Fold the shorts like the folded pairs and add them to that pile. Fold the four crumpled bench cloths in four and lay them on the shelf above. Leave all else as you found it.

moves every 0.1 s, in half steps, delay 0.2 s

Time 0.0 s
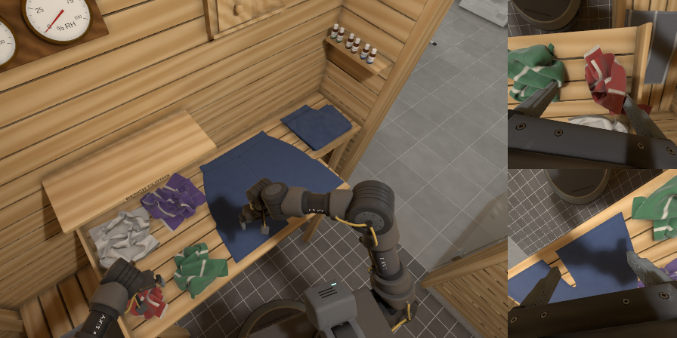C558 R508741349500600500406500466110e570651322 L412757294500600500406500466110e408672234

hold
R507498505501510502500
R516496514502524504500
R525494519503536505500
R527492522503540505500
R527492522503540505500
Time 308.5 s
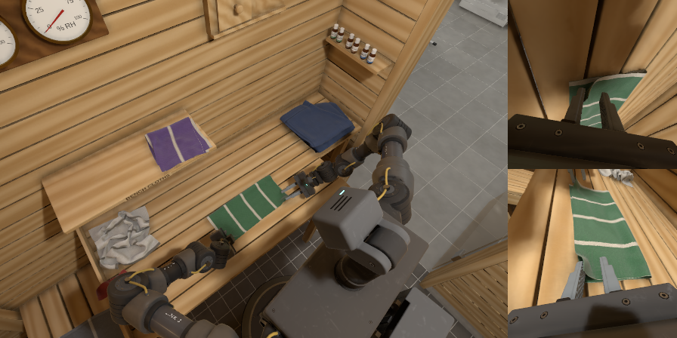C558 R538789400418551473447453571026e628698419 L476789353506581559447453571026e421703281

R523490484 L513486478
R521490483 L513486478
R518488487 L512484479
R514484488499502498503 L509482482500502500503
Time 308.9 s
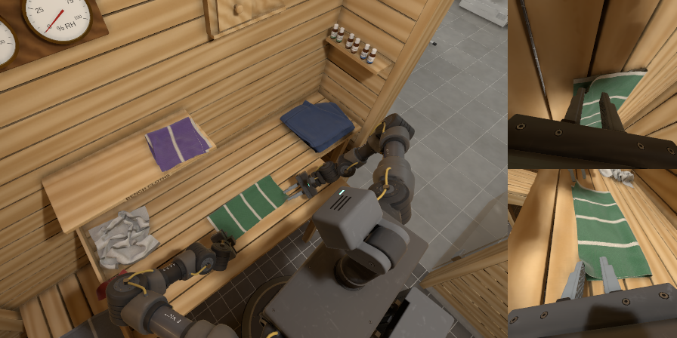C558 R541788398419552473447453571026e630697418 L477787350506581559447453570026e420703280

R505476493496512493500 L504478487497508508500e497470517
R496470497491522487506 L499476489495516516504
R485466501487530482500 L496474493493522521500
R476466501486532480500 L496474496493524521500
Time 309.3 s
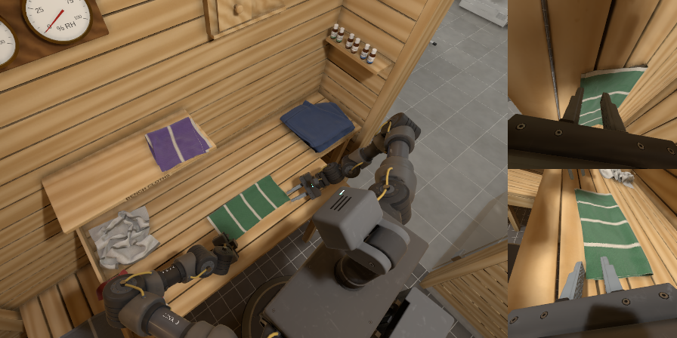C558 R544785396419553476449455573029e634694417 L479784347506581558449452572029e419700280

R464462500487532479500 L496474496493524521500
R453460504488532481504 L496476496493522521504
R445460507489528483500 L496478496494520519500
R446466509491524487500 L496484497495516516500
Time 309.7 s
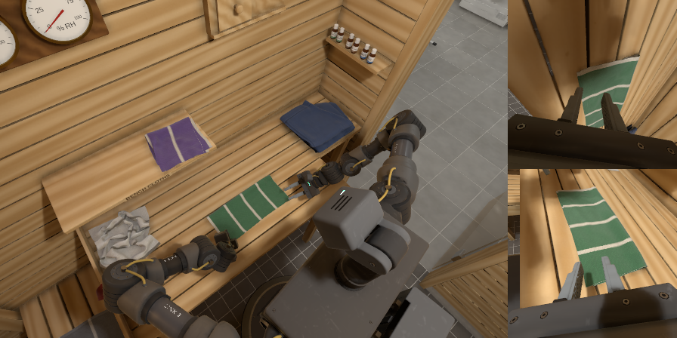C558 R539778396422561487460468586032e636690417 L478779345503584554468449580032e421691287

R463478507496514491500 L499490498496510509500
R484492504 L500496500
hold
hold
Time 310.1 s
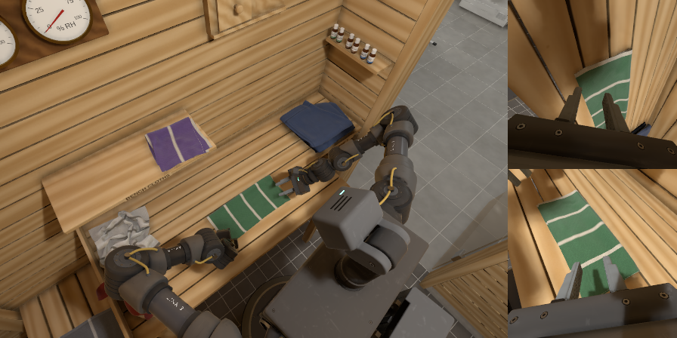C558 R530771398427568496472476593036e630688420 L478775345500586551483450585036e423684293

hold
hold
hold
R501502497
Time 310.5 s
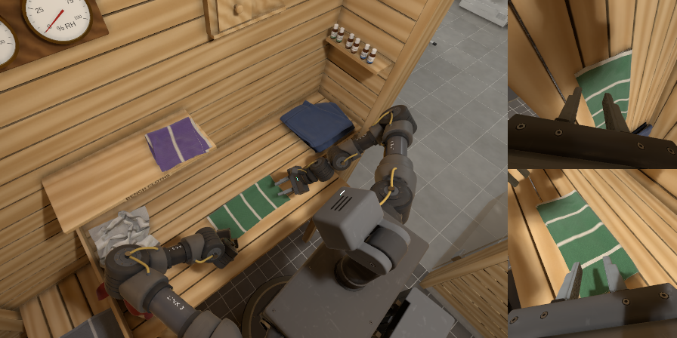C558 R530771398427568496472476593036e629688420 L478775345500586551483450585036e423684293

hold
hold
hold
B500500499
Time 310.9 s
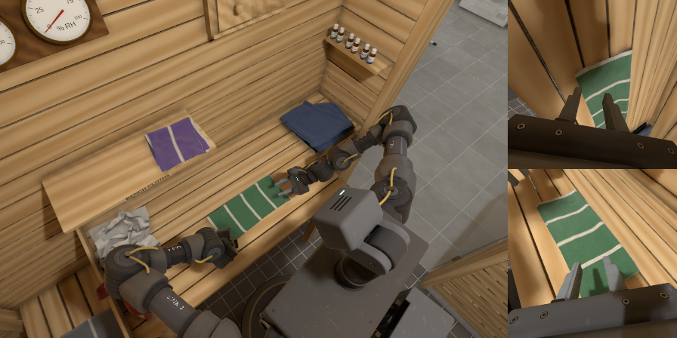C558 R530772397427568496472476593036e629689420 L478775345500586551483450585036e423684293

B500500489
B500500472
R503500501 L503500501 B500500454
R505500502 B500500444
B500500443
